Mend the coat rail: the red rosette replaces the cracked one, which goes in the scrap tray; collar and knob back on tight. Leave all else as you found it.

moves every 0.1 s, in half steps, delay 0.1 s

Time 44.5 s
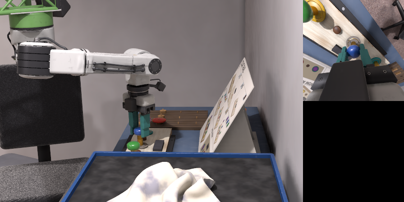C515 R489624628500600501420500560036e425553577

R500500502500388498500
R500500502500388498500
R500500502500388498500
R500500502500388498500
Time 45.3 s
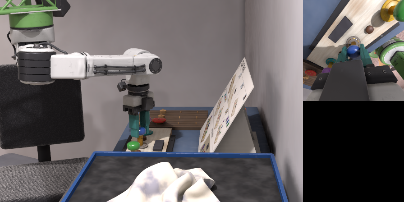C515 R489624628500600500443500418036e425557577

R499502502502432500500
hold
hold
R499502502502500500500
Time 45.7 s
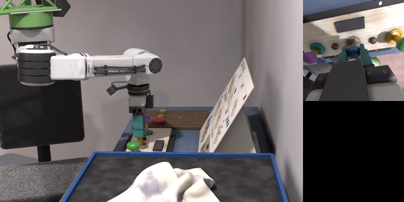C515 R489624628500600500490500401036e425557577

hold
R499502502502500500511
hold
hold
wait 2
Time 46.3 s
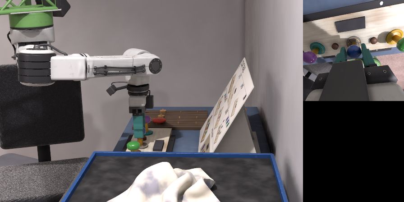C515 R489624629500600500490500400047e425558577

hold
R500498500500524500500
R500498500500568500500
R500500500500600500500e500500500
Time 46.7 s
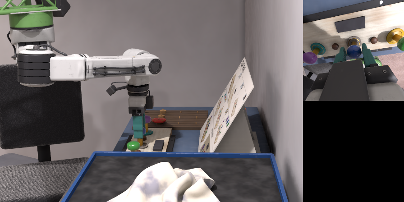C515 R489624629500600500484500401047e425558577

R500500500500610500500
R500500500500612500500
R500498500500612500500
R500500500500612500500
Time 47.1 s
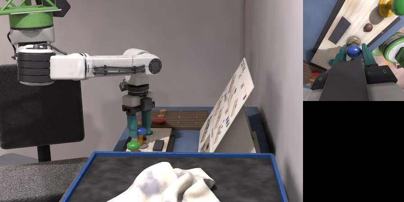C515 R489624628500600500421500439047e425557577

R500500500500612500500
R500500500500612500500
R500498500500612500500
R500498500500610500500
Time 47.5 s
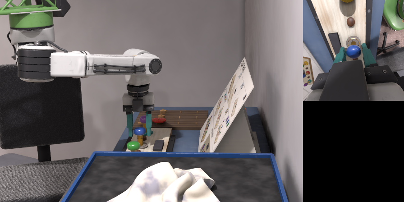C515 R489624628500600500401500515047e425555577

R500500500500610500500
R500500500500612500500
R500500500500612500500e498498499
R500498500500612500500
